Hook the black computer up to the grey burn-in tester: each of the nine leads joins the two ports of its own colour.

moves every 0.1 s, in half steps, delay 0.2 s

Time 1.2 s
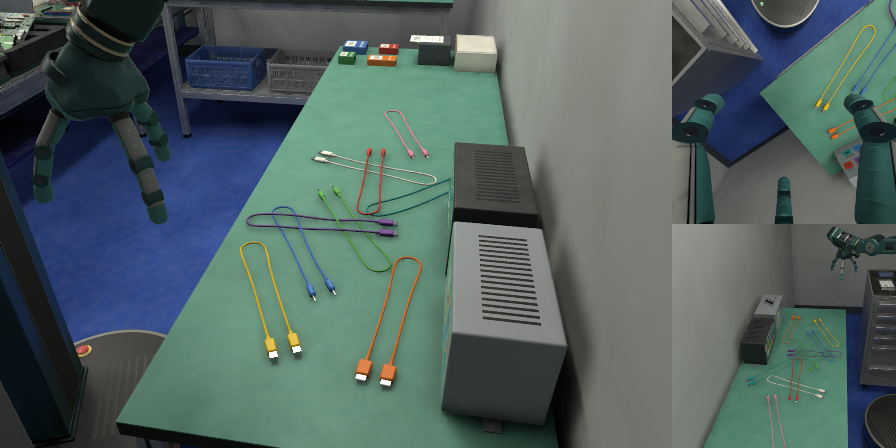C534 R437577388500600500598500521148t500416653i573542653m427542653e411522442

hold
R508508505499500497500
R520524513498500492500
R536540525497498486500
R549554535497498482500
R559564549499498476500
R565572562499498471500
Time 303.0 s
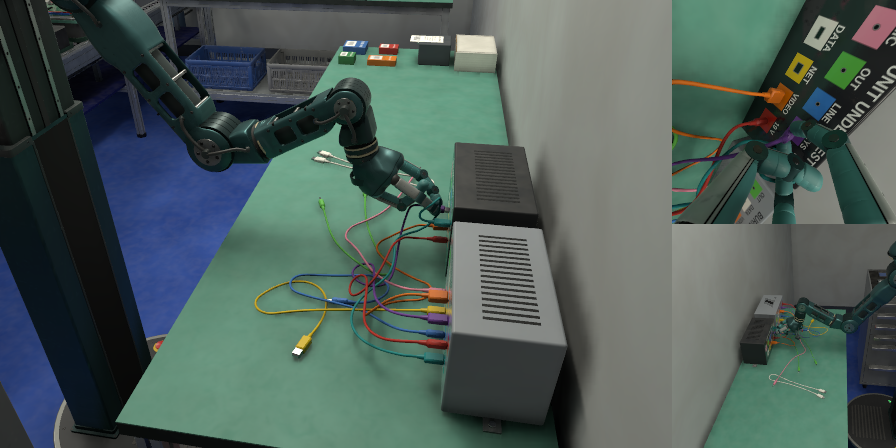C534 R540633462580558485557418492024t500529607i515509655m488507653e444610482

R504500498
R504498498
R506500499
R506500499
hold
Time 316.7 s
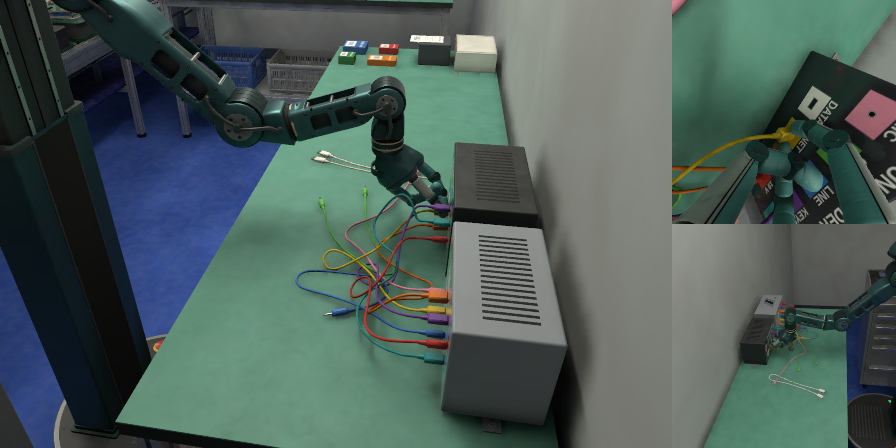C534 R547645479567573487572432486029t500529607i517510654m483510654e456601489

R490494501i498499499
R470484502499500497500i497499499
R449472491499498487500m499501499
R434462473498496477500
R426458444495494473500
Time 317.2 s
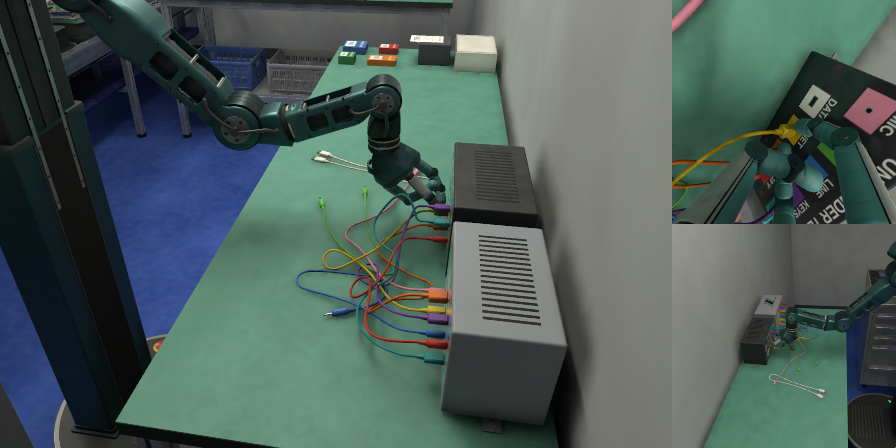C534 R543642479569572487570430486032t500529607i519511653m482510653e449606489

R426458415492488476500
R427468395489482484500
R429482387488480493500
R430494385488480497500
R429504384488480500500
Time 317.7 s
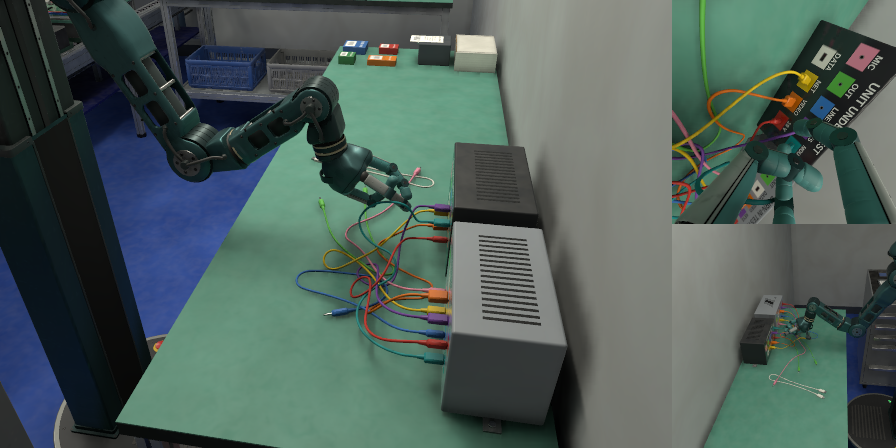C534 R523632459582556491556417498032t500530607i519511653m482511653e429617480

R430518385491480504500
R431532388495482508500
R442542404500486514500
R456550427508490521500
R473550452512494522500
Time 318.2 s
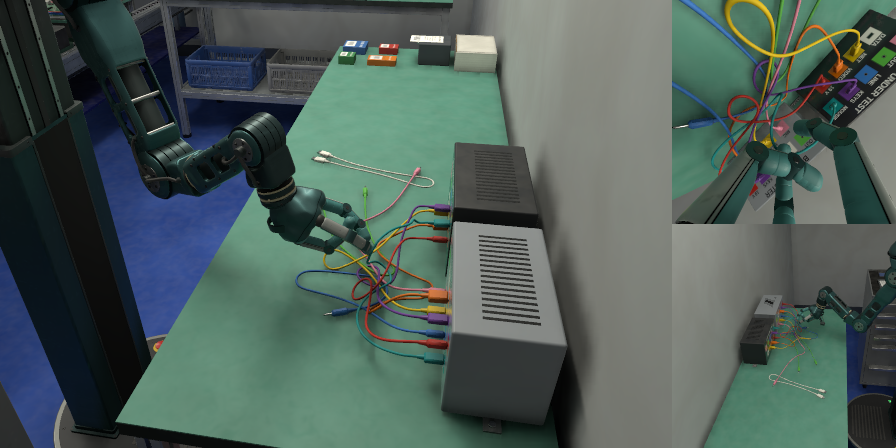C534 R504637428581559503558420514032t500529607i519511653m482511653e423617467

R487542475510500518500
R495528492505502510500
R498512499501500506500
hold
hold
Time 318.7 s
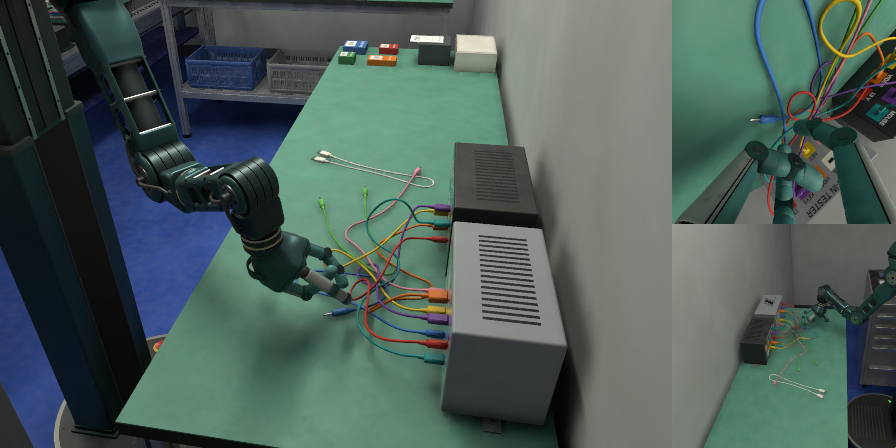C534 R498647419572569511568428511032t500529607i519511653m482511653e425613461

hold
R503514499
R504530500
R503534499
R501528498
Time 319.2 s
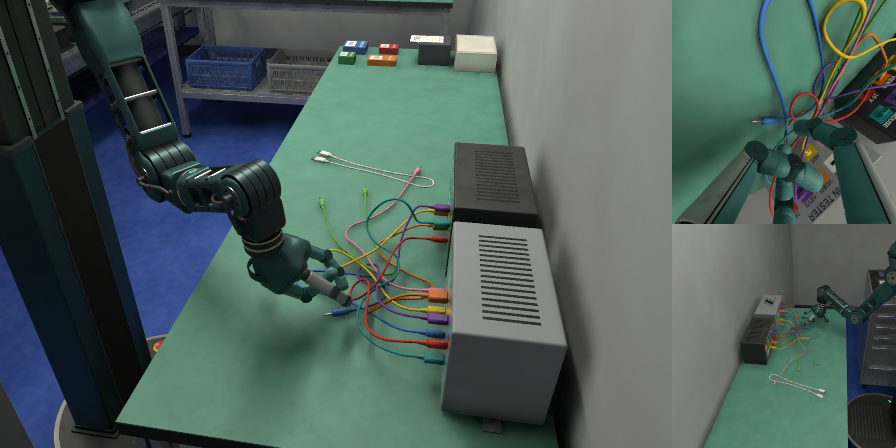C534 R498650419571570511569428511032t500530607i519511653m482511653e426613461

R500520500
R500512500
R500506500
hold
hold
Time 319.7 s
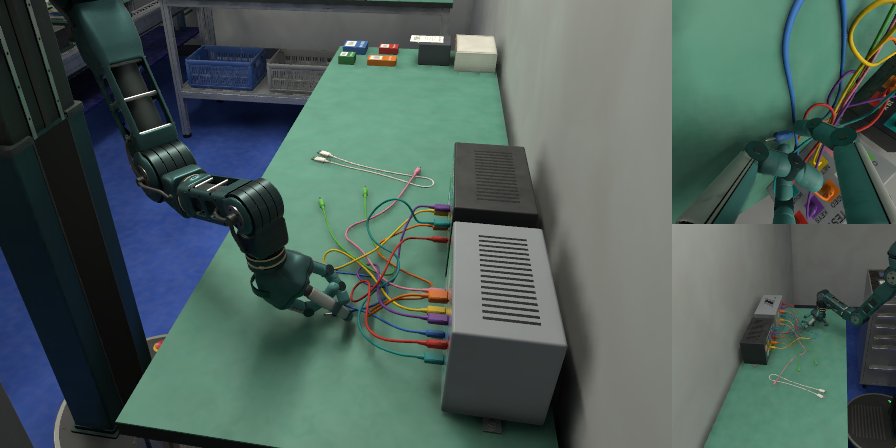C534 R499656419571570511569428511032t500529607i519511653m482511653e425614462

hold
Ri492495500m509495500
Ri487493498m513493498
Ri486492497m513492497
Rm512493496
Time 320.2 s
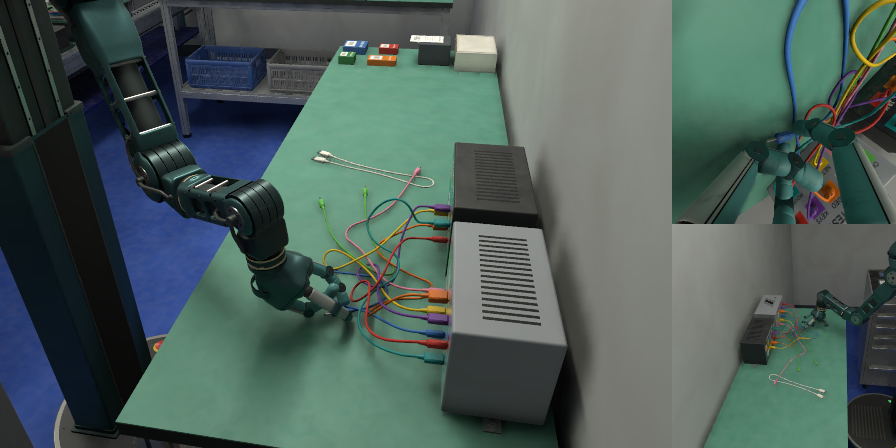C534 R499656419571570511569428511027t500529607i517510653m485509653e425614462

R499502497500500500500i483490492m515491493
Ri482490491m517490491
Rm519489488
R500504500m520488486
Rt500500499
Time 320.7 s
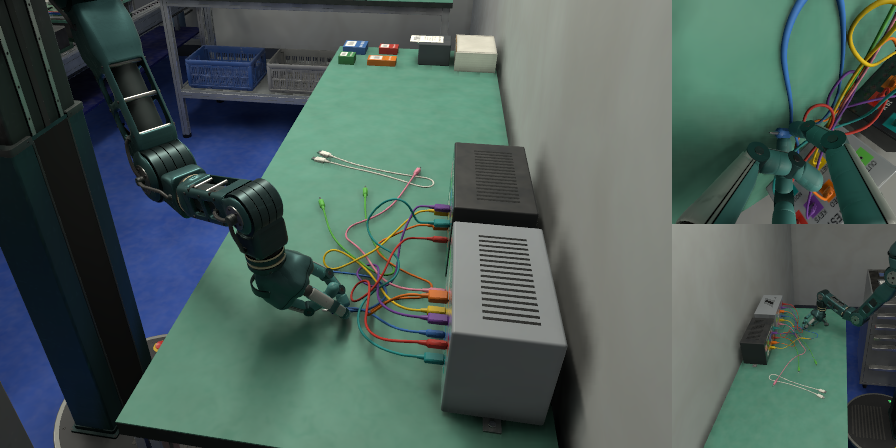C534 R499655419571569511568428511020t500529607i514508655m492505653e425614462

hold
hold
hold
R482494498
R464482494
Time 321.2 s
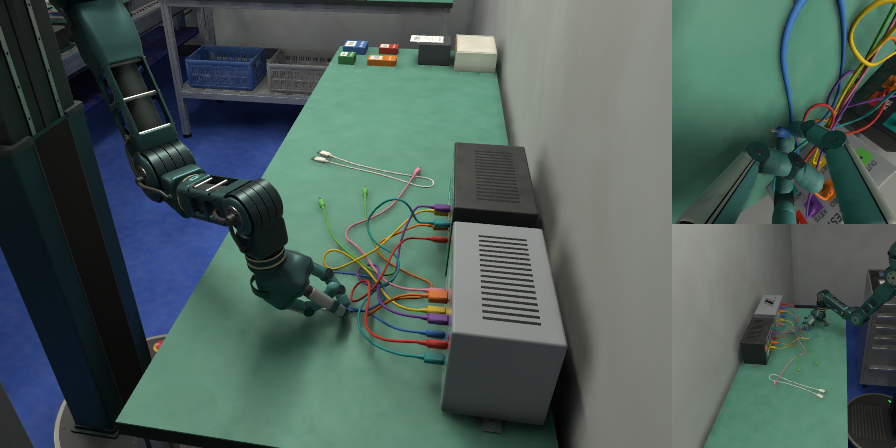C534 R499655419571569511568428511019t500529606i514508655m493504652e425614462

R447468486499494497500
R436460481496486495500
R442464475496466495500
R454474471497448498500
R464486470501440503500
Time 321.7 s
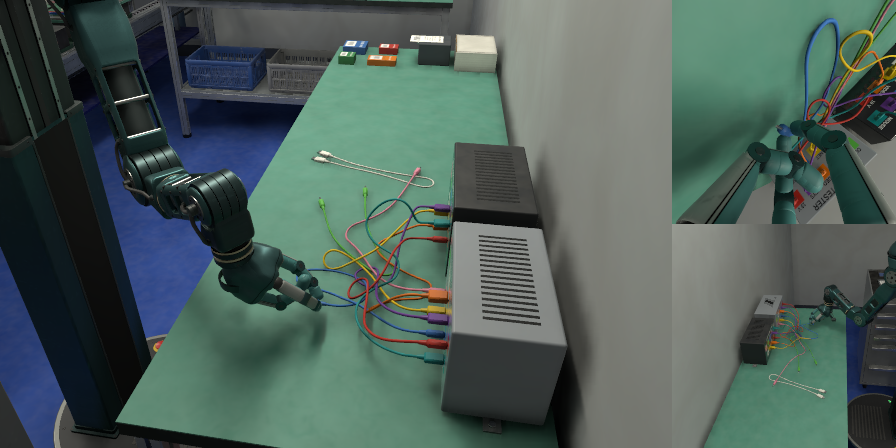C534 R485647415571568519564427521019t500529606i515509656m494503651e419615459

R469494474503438507500
R469496474501438506500
R468496475501438503500
R467498477501438503500
R469504478499440502500
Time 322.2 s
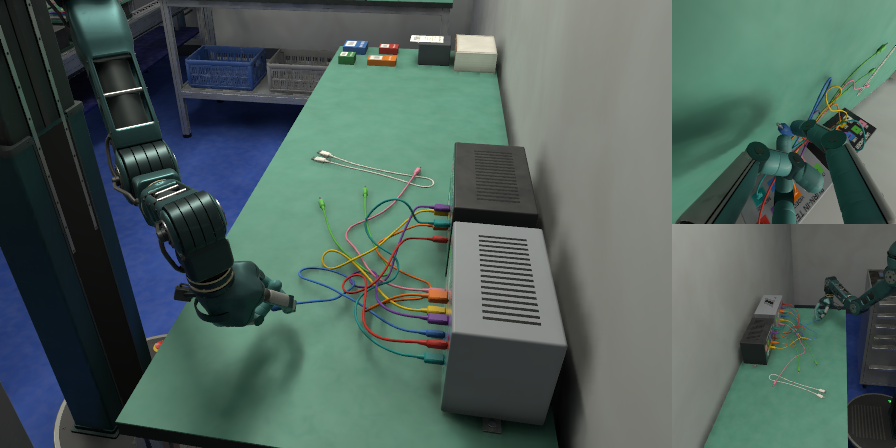C534 R476645409550569552547428550019t500529606i515509656m495503651e423606446

R471524482497454501500
R476542485500472500500
R486544491500488500500
R495536497
R497522501
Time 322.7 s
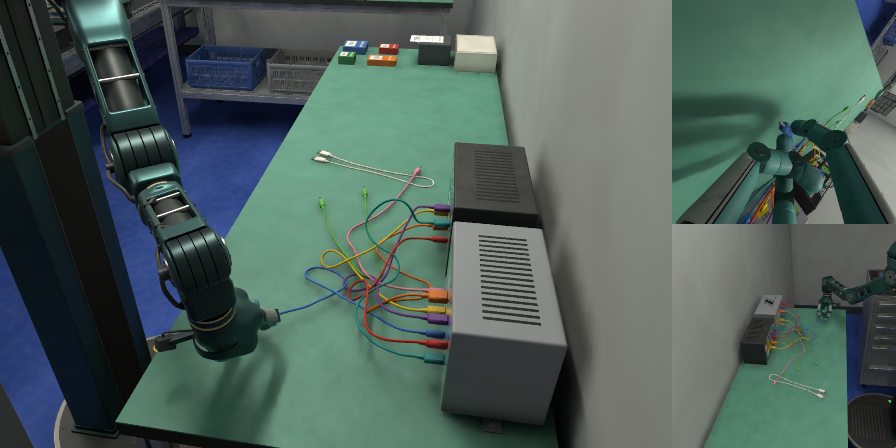C534 R468652404524569569523427565019t500529606i516509656m496503651e427594434

hold
hold
hold
Rt500500501i510506499m490506500
hold
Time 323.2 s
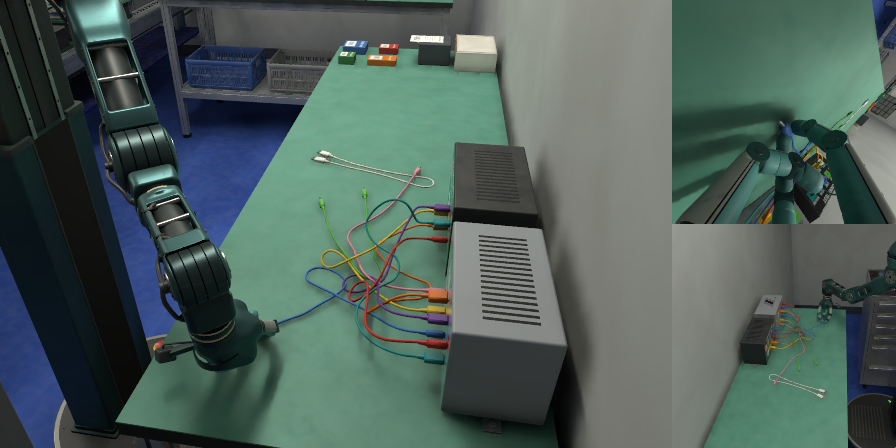C534 R467655404524569568523428565019t500529606i516509656m496503651e427594434

Ri510506498m490506499
Ri503502497m488507501
Rt500500499i496498498m492504502
Ri494497499m496502503
Rt500500499i495497500
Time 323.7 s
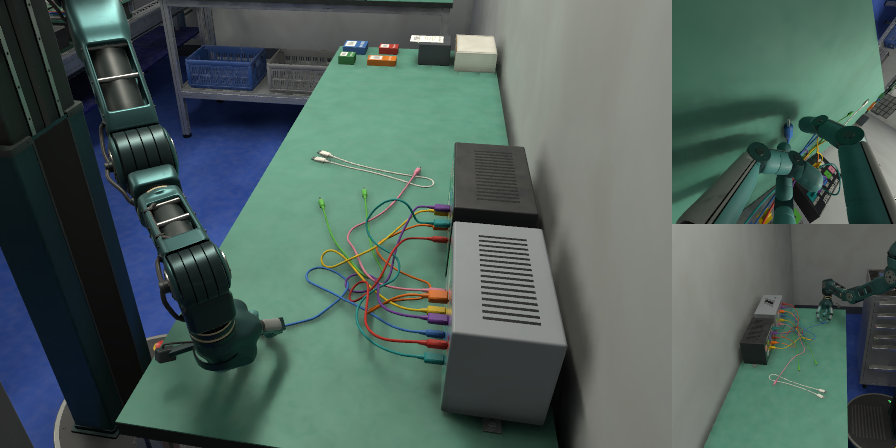C534 R467655404524569568523428565036t500529606i524514653m482511651e427594435

hold
Ri498499500
Rt500500501i497498499
Ri496498499
Ri496498499
Ri496498499
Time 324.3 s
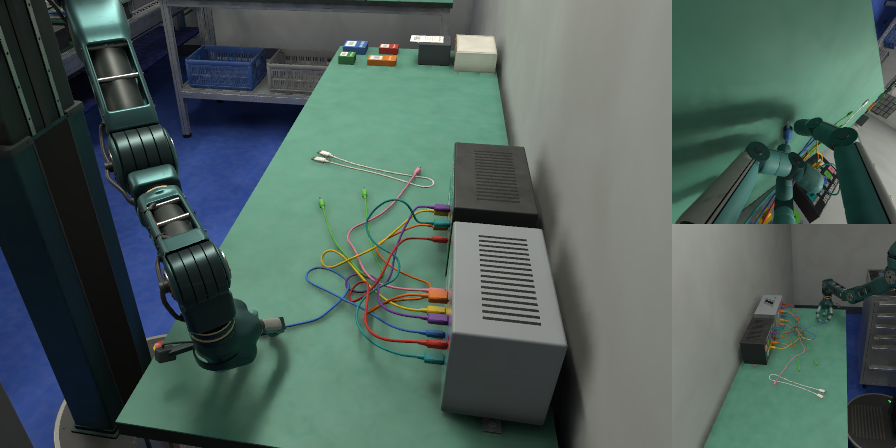C534 R467655404524569568523428565032t500530606i519511653m481511653e427594435

hold
R500496500i499499499
R502478501i501500499
R502460501498504499500i502501500
R497456501496522495500
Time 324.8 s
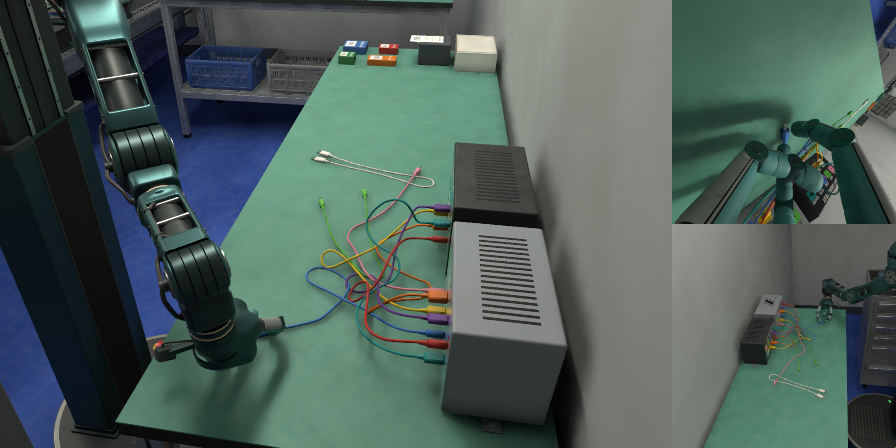C534 R467654404524569568523428565030t500530606i516509652m481511653e427594435

R492462505495546492500i502501501
R491474511493564489500
R491484511494572487500
R493490512499576487500
R494492513500578488500
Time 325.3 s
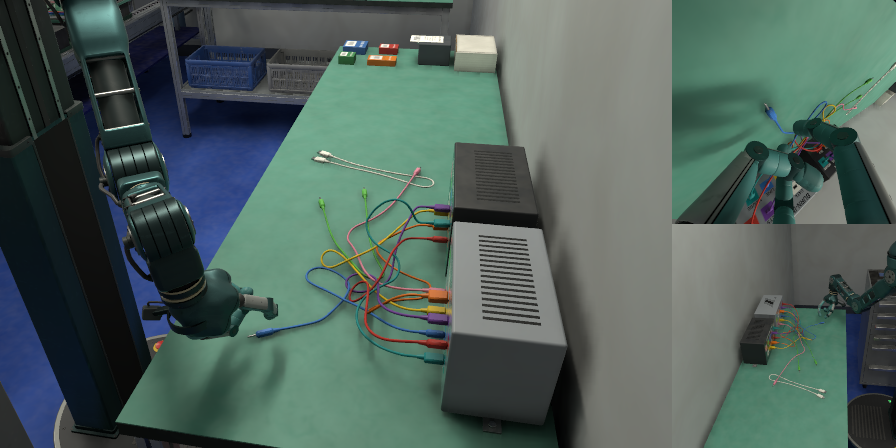C534 R467644405555570545545429554032t500530606i519511652m481511653e417609447

R495496511504578490500
R497496512508578491500
R500496512508578491500
R501498513508578491500
R503500514506578490500
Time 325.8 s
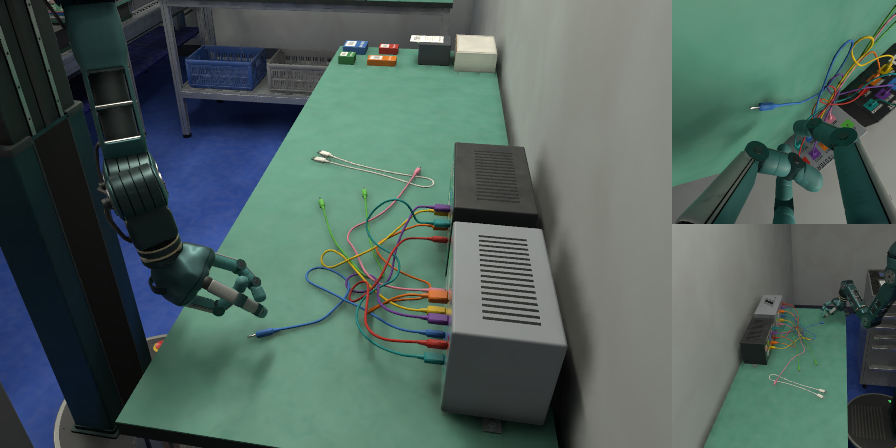C534 R466642407577564501563424514032t500529607i519511652m481511653e409618462

R506500513505578492500
R508498510506580490500
R506498509506580490500
R507500507506578490500
R510500506506578487500
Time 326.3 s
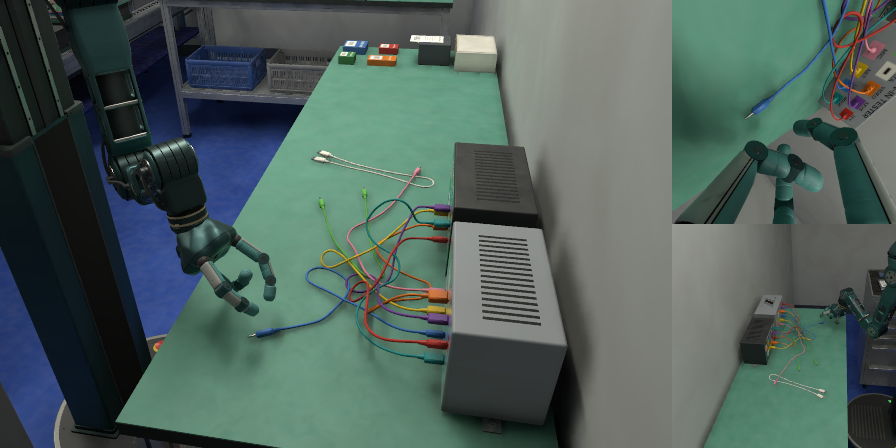C534 R467642409563559449548419466032t500530606i519511652m481511653e405623479

R510500506506578487500
R511500505507578488500
R512500503507578488500
R513500501507578488500
R512498500509578489500
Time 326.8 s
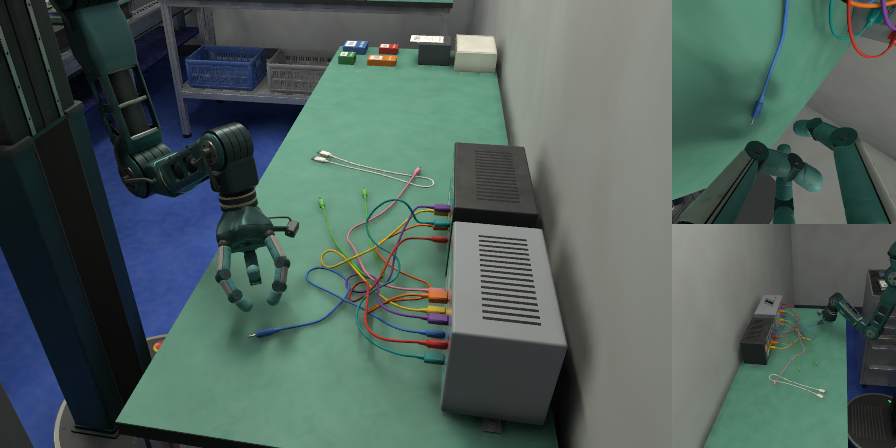C534 R469642410513558420498419441032t500530606i519511652m481511653e413622481

R511498497509578489500
R510498495511578490500
R510498495513578491500
R509498494513578494500
R507502493515576498500
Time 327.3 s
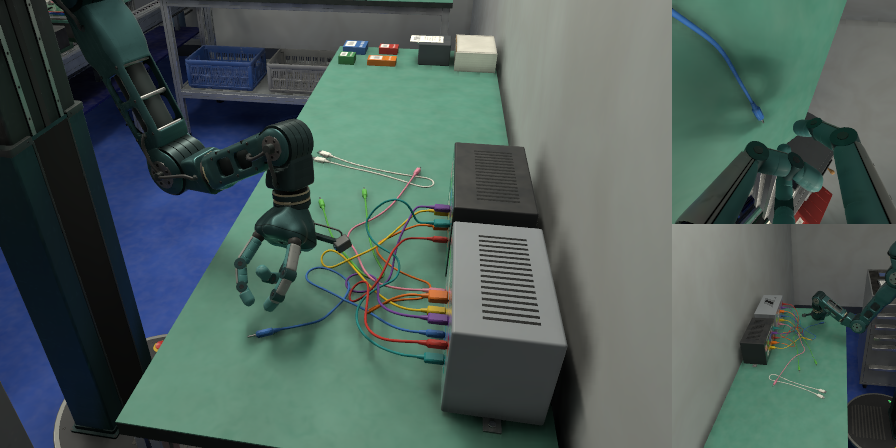C534 R471642410462566435450427454032t500530606i519511652m481511653e431614471

R507508493518564505500
R504514493518548509500
R502524497514526509500
R500532500
R499522502502500501500
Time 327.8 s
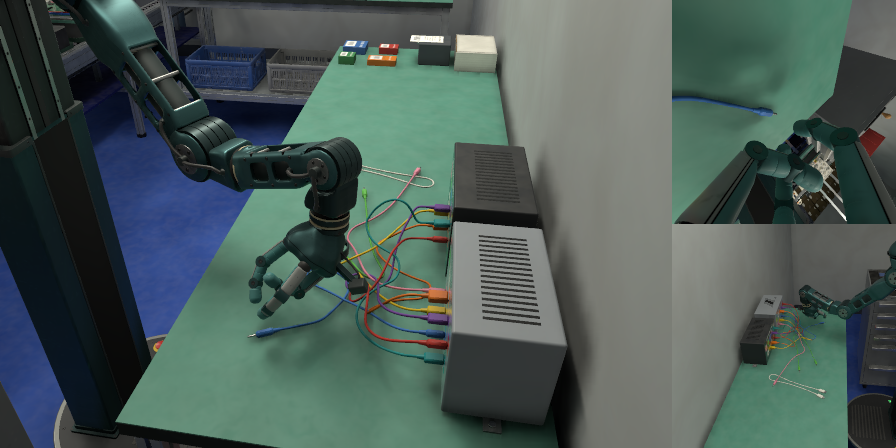C534 R472645409433570473435428475032t500529607i519511652m481511653e445600458

hold
hold
R508516498500508500500
R513530494500516500500
R509532496501512498500
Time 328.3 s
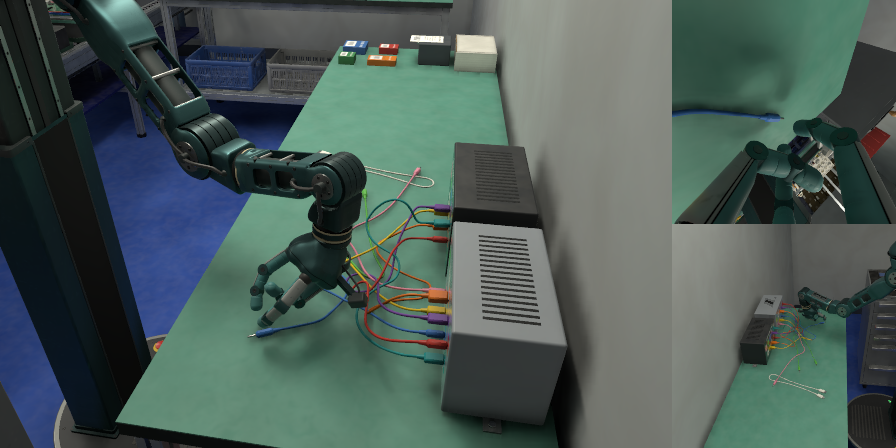C534 R472649409432569475435428477032t500530606i519511652m481511653e446599457

R503528499501504498500
R500520500
R500512500
hold
hold
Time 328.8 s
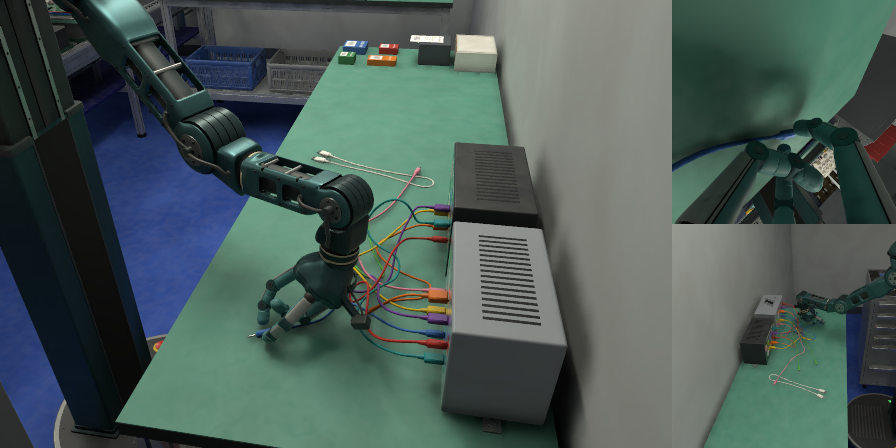C534 R473655408431569479434428480032t500530606i519511652m481511653e448596455

hold
hold
R500500500i491495500m508495500
Ri488493498m513493498
Ri487492497m514492497
Ri489494497m511494496
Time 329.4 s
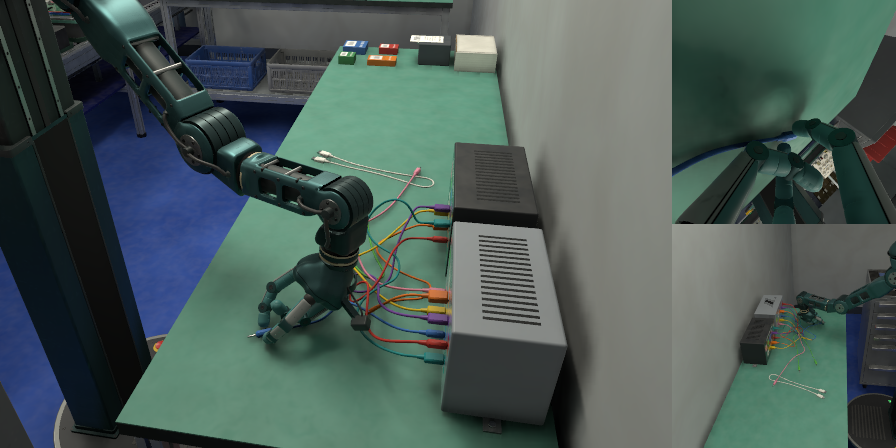C534 R473656408431570479433428480023t500530606i513507653m487508653e448596455

Ri485491494m516491492
Ri484491493m516491492
Rm516491492
hold
Rt500500499
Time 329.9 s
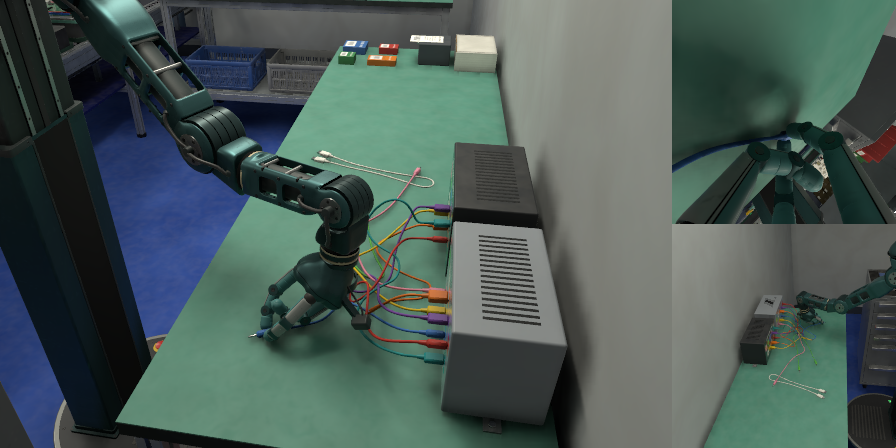C534 R473655408431570479433428480020t500529607i510506654m488507654e448596455

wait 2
R497498501
R497486501e500482500
R500468500e501462498
R501458498e501454498
R499462502e500460500
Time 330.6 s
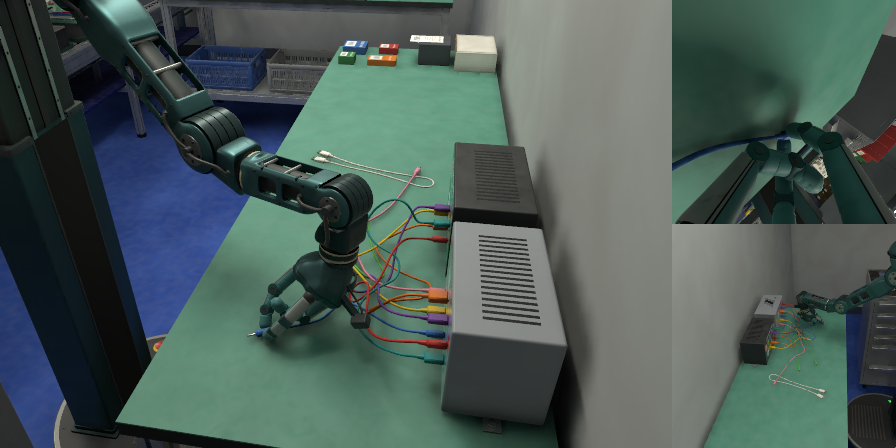C534 R473653408431570479434428480020t500529605i511506654m488507654e448592455

R500474500e500472500
R500490500e500488500
hold
hold
hold
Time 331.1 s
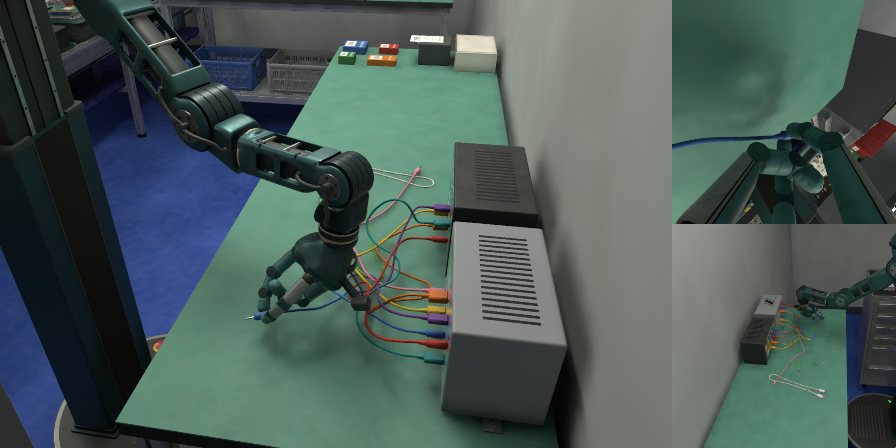C534 R473646408431570479433428480020t500529606i510506654m488507654e448586455

R510484514500498500500
R523470527500494500500
R536464544500478500500
R544462558498460499500
R545464568495444497500
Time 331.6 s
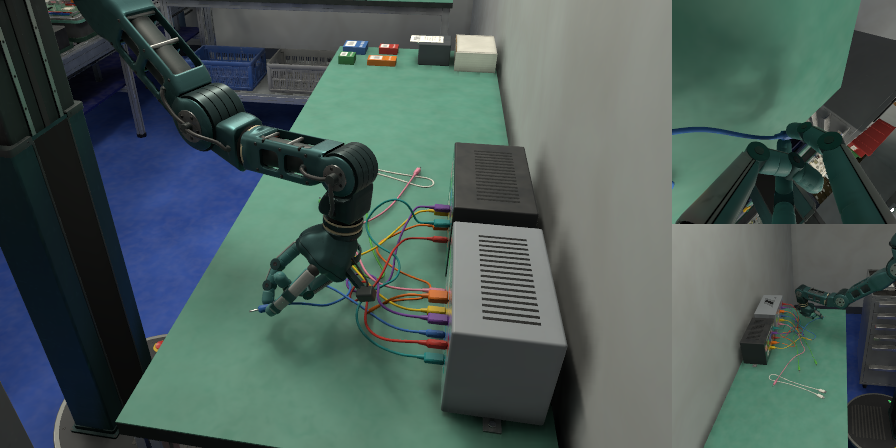C534 R477642412432570476434428477020t500529605i511506654m489507654e449588460

R543468570490436494500
R538476567490432494500
R536482563490432494500
R535488560492432495500
R536492558492432497500
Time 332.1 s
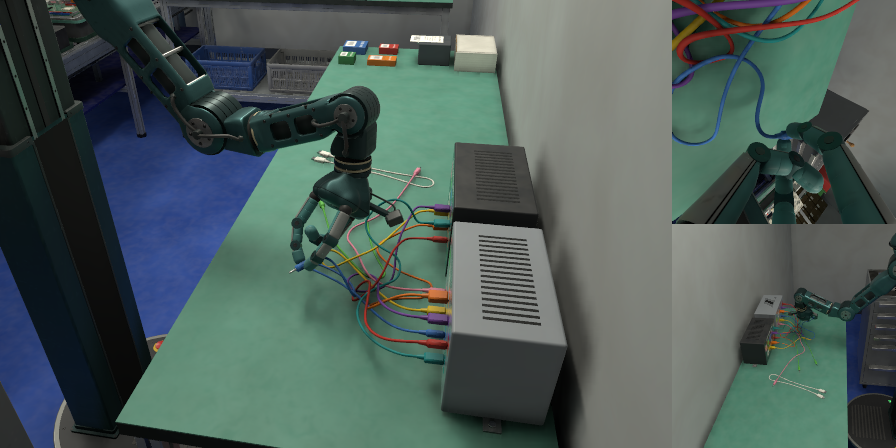C534 R489633429461569439453429449020t500529606i511506654m489507654e443600478

R536494556493432500500
R534496555493432503500
R535496553493432503500
R535498550493432503500
R536498548495432504500
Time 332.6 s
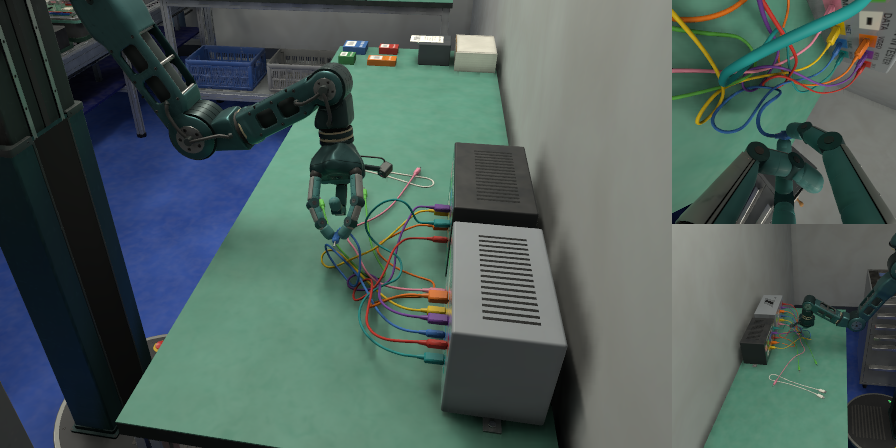C534 R500631443503565424487425435020t500529605i511506654m489507654e435605486

R537500547493432503500
R538500545493430503500
R538500545493430503500
R540500542495432504500
R544502542494432506500
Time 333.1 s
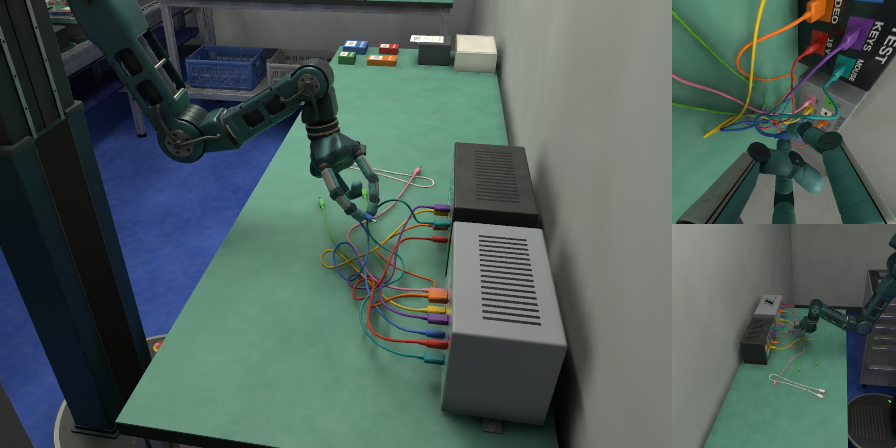C534 R512631458552561441534421448020t500529606i511506654m489507654e428609490

R551500544496430507500
R557500548497434508500
R565500543500452512500
R568502535500470514500
R559504523501486513500
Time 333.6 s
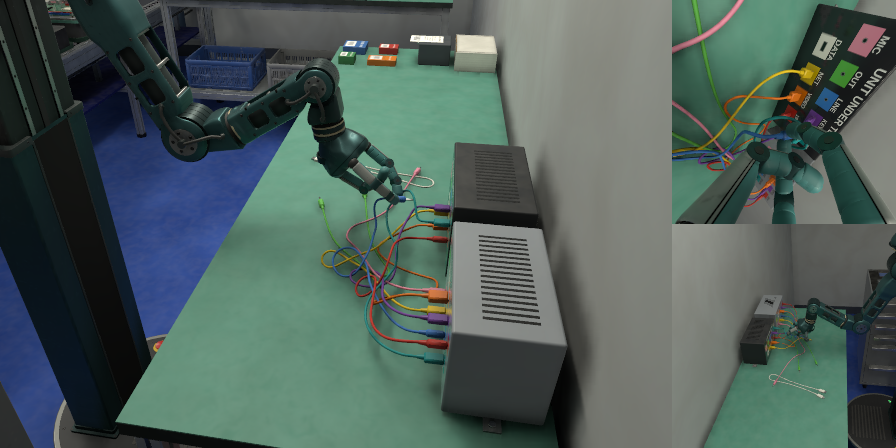C534 R526631471574564479561423482020t500529605i510506654m488507654e436605488

R543506511502496508500
R521502504
hold
hold
hold
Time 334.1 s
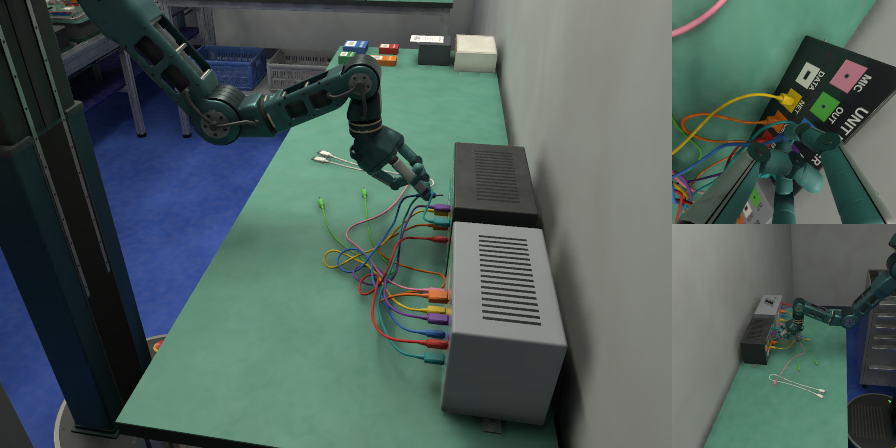C534 R538632475570570487569429487020t500529606i508505654m487508655e447598487

R506500506502506501500
R511500509501512503500
R512498510500516504500
R512498510501514506500
R512498507501508503500
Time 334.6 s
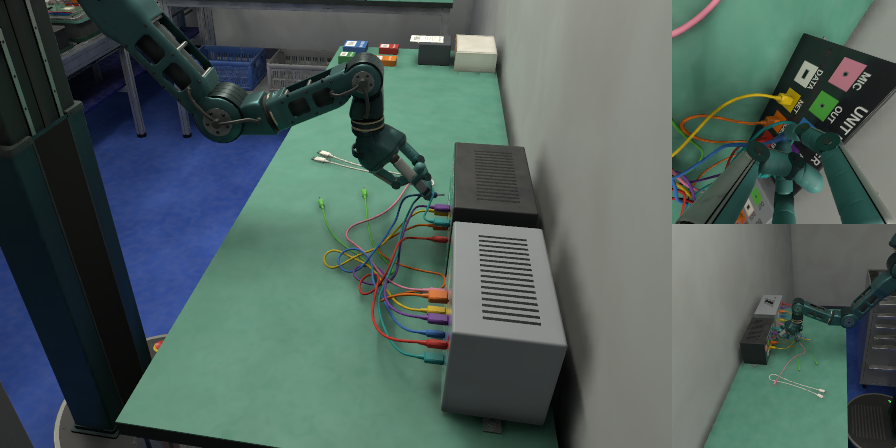C534 R539632475568571483569430483020t500529605i508505653m486508655e449596489

R511498505
R511500505500500500500
R511498505
R513498506
R513498506
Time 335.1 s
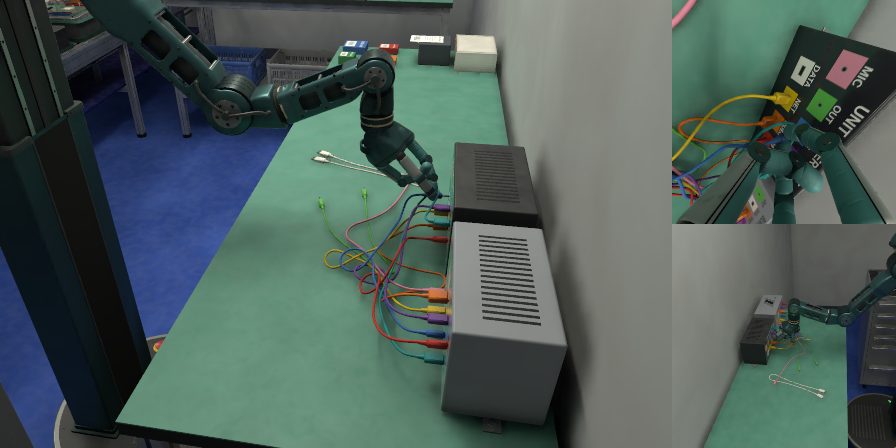C534 R541632475565573479570432478020t500529606i507504653m486508655e452594489

R513498506
R513500506
hold
hold
hold
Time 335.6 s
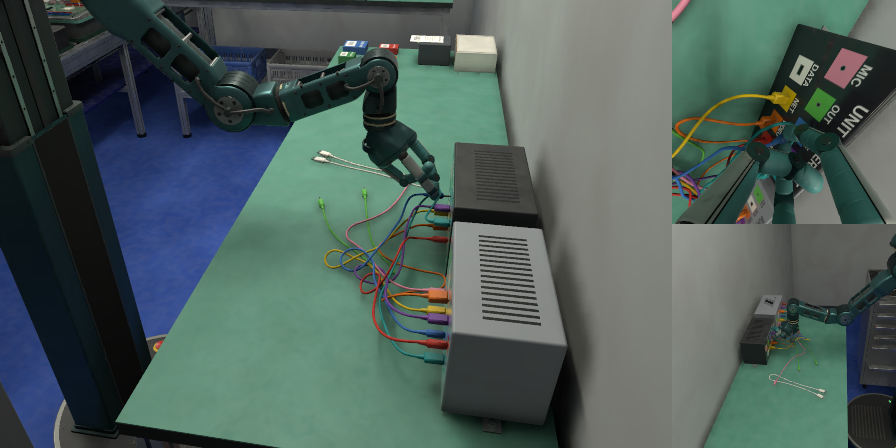C534 R542632475565573479570432478019t500529605i507504653m485509656e453593489

R505500508
R497500508
R490502508
R485500509
hold
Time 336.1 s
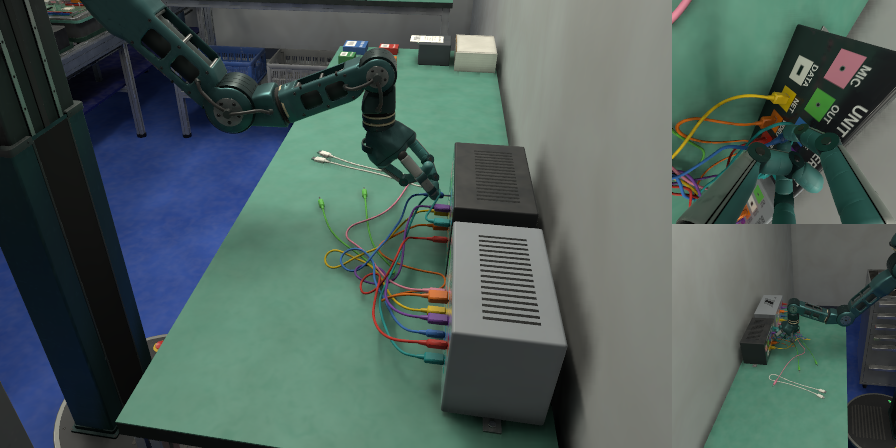C534 R541632475565573479570432478019t500529606i507504653m485508656e452594489

R496498507
hold
hold
hold
hold
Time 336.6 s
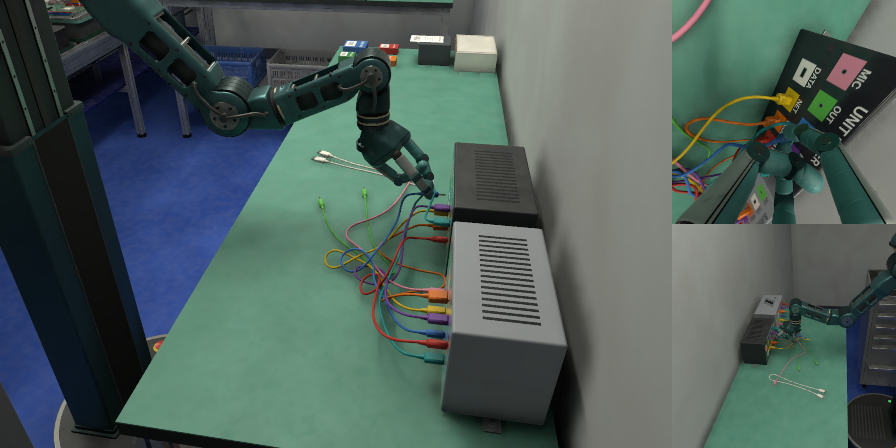C534 R539632476565573479570431478020t500529605i507504653m485508656e451595489

hold
R503500507499508497500
R506500506499514494500
R506500506499516494500
R506498506499516494500
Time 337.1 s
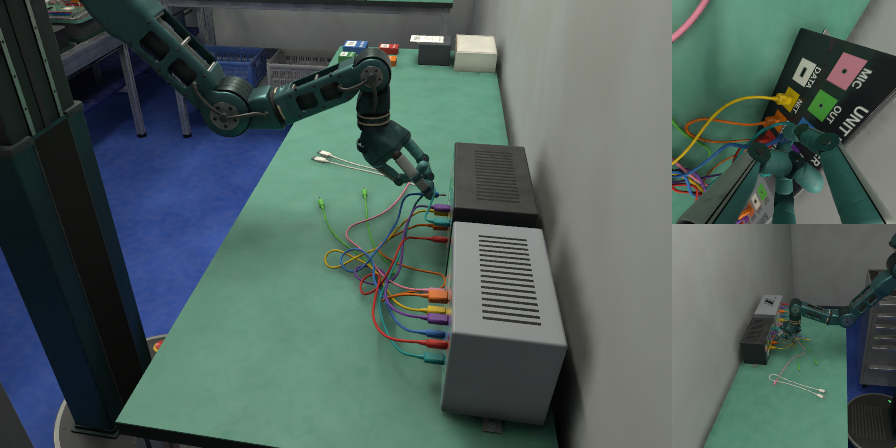C534 R540632476565572476568431476019t500529606i507504653m485508656e450595490

R507496504499512494500
R509496501
R509498501
R506498502
R506498506
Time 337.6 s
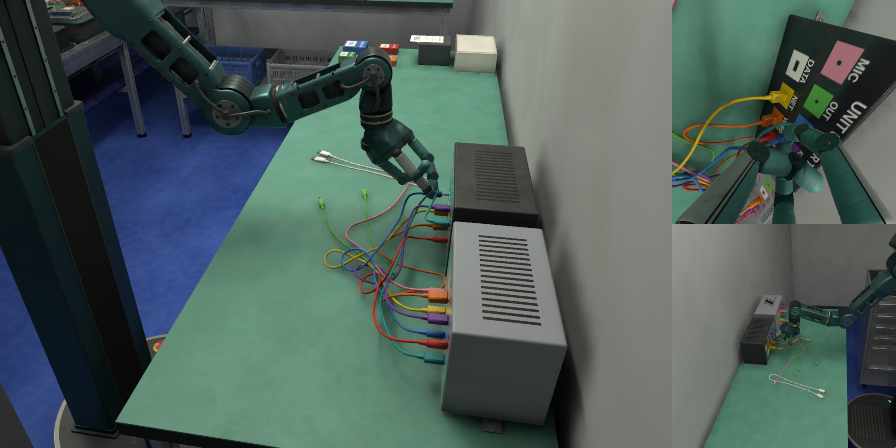C534 R541632476565570469563428470020t500529605i507504653m485508656e451595491

R506500509
R505502508
R506502506
R505500503
R506498502
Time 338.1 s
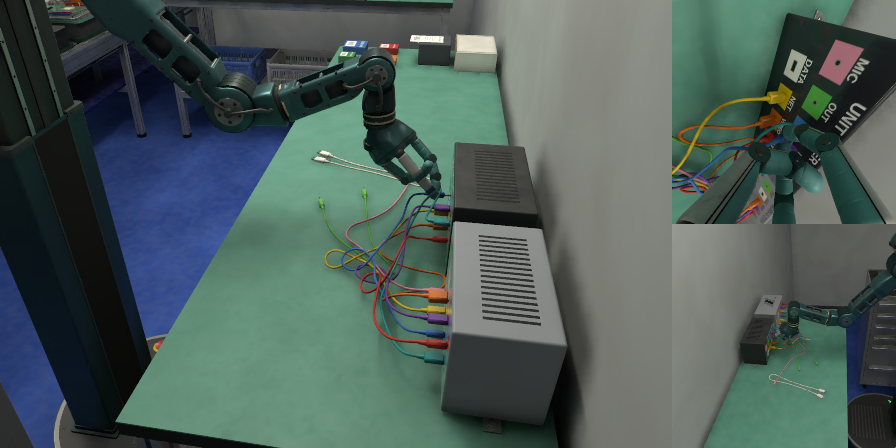C534 R542632476565570469563428470019t500529606i507504653m485508656e452594491

R508498503
R511500505
hold
R510498504
hold
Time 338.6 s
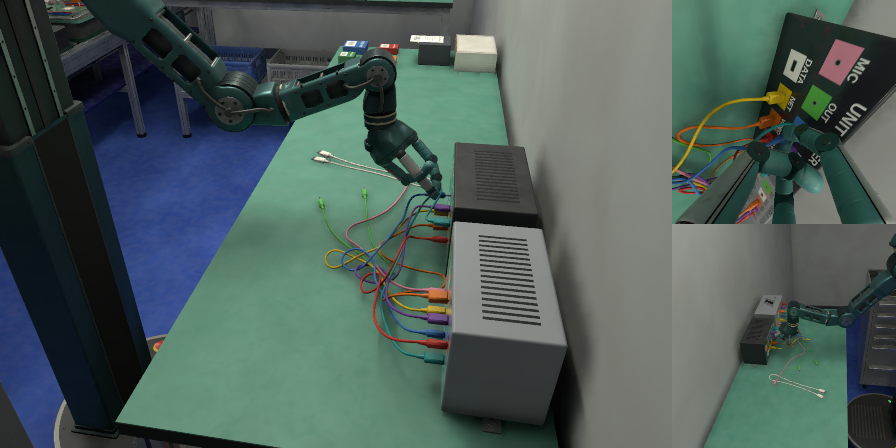C534 R543632476564570469563428470019t500529605i506504653m485509656e453594491

hold
R515500502
R521500501
R525498502501498498500
R526498500
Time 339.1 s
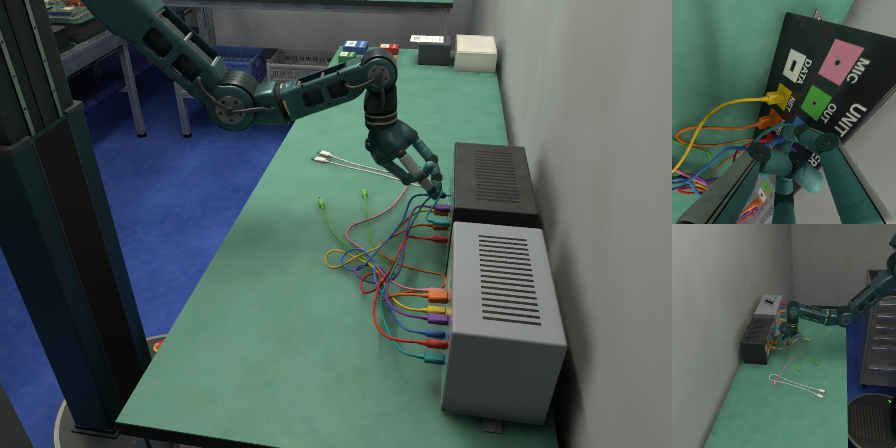C534 R543632476564570469563428470019t500529606i506503653m485509656e454593491

R531498500
R532500499t500500501
R527500498i493496496
Ri493496496
R513498499
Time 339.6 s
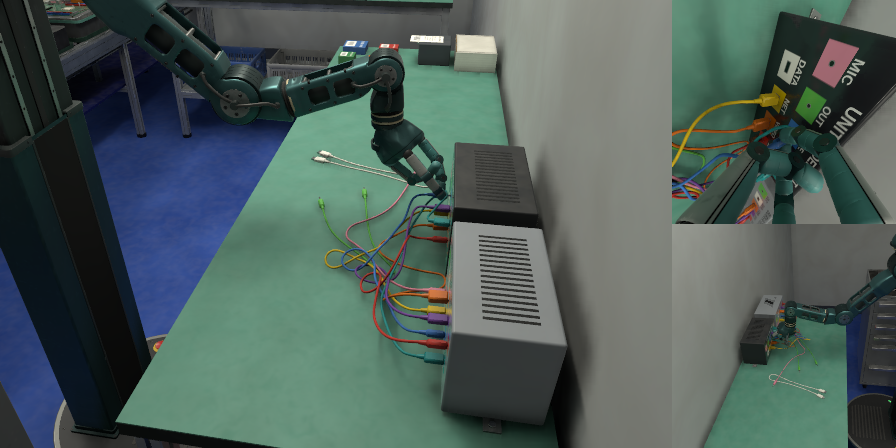C534 R546632476564571469564429469018t500530606i502501650m482510657e456590491

R507498500
R507498500t500500499i492495495
hold
hold
Ri510506500m490506498
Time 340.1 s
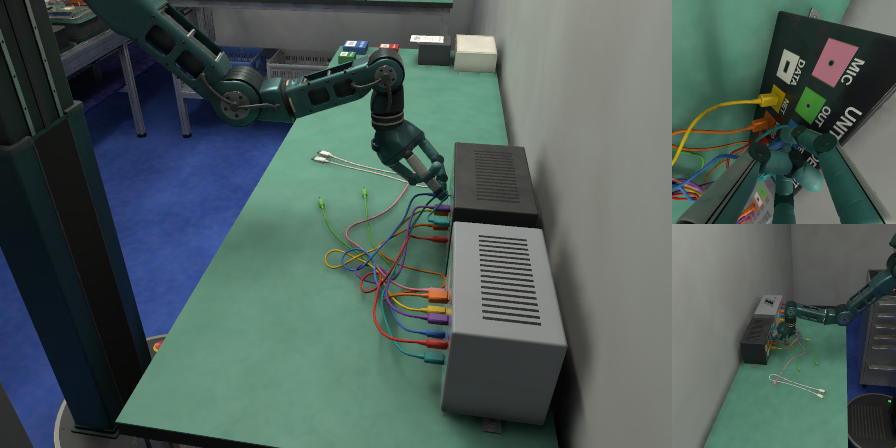C534 R546632476564570469563429470019t500529606i503502651m483510656e455591491

R509498501
Rt500500501i510506500m490506498
Ri512507501m490506497
Ri516509505
Ri515509505m500500499
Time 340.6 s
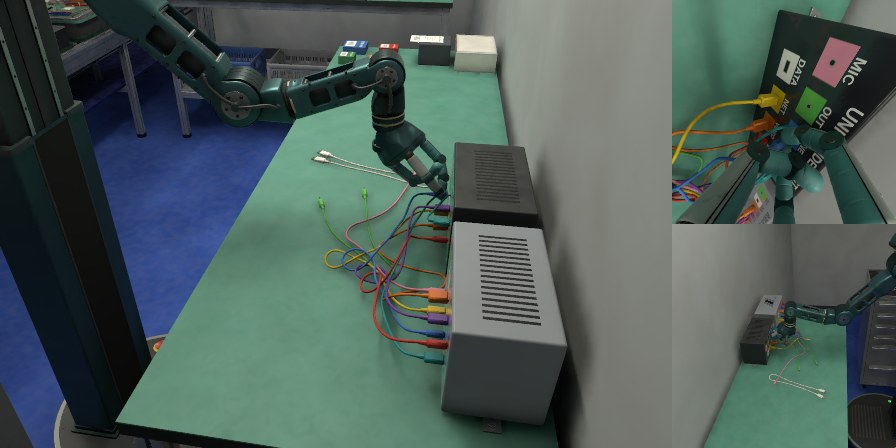C534 R546633475564570470563429470021t500530606i505503647m482510652e455591491

Ri508505504m505497501
Rt500500499i508505505m506496502
Ri506504505
Ri505503505
Ri506504505m502499500
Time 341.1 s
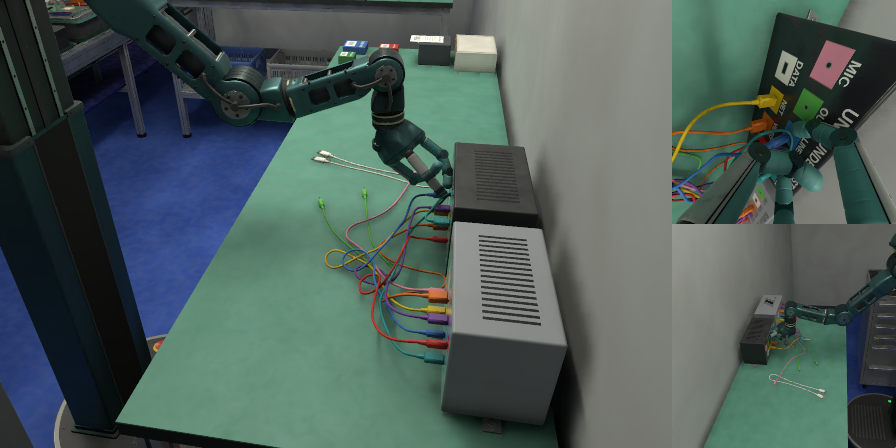C534 R546632476565570470563428470033t500530606i517510652m478513652e455591491

Ri508504504
R503502495500500500500t500500501i509505503
R491506492500486500500i511506501
R476508492498474499500i512507500
R467510493500468500500i507504497
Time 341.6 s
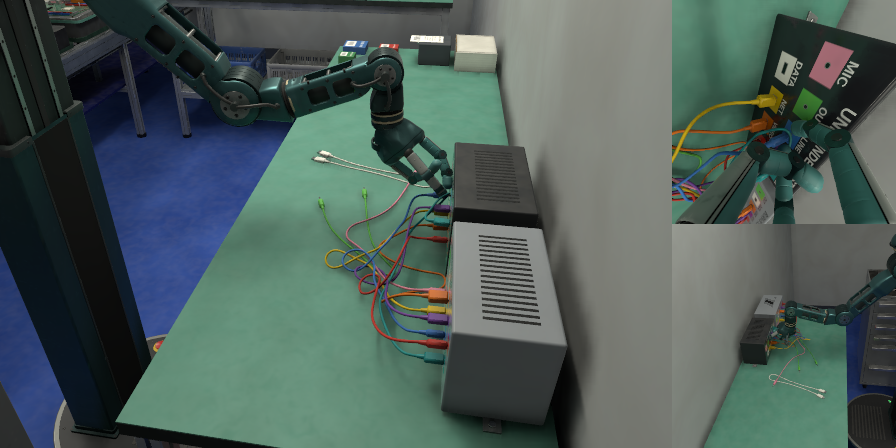C534 R546632476566570471564428472031t500530606i517510654m481511653e454592490

R465506495500468500500i497498498
R476502497500480500500i493496499
hold
hold
hold
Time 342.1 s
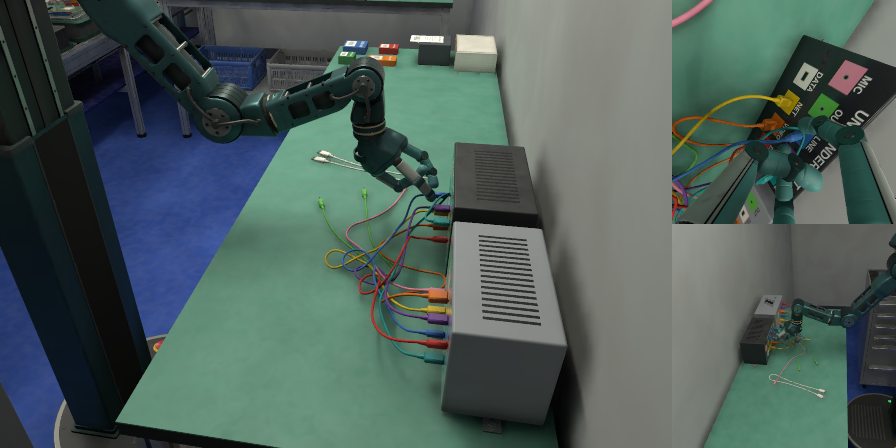C534 R539633475571569488568428488035t500530606i522513653m481511653e447598487

hold
Ri491495500m509495500
Ri489494500m510494500
hold
Ri495497499m506497499
